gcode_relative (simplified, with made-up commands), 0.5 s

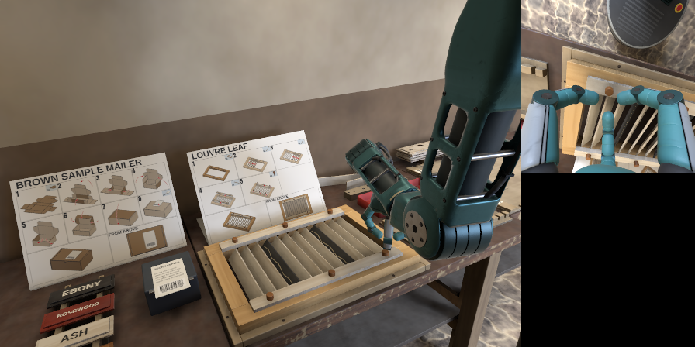R 389 -86 888, 0 0 -100, 4 100 0, 29, tips 0 -23 137, 20 11 137, -20 11 137. Base. Camera -211 307 1369, 91 -14 -38, -18 -98 -8

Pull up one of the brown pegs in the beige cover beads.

G91 G1 X0.4 Y1.3 Z-28.8 A0.0 B0.0 C0.0 S29.7
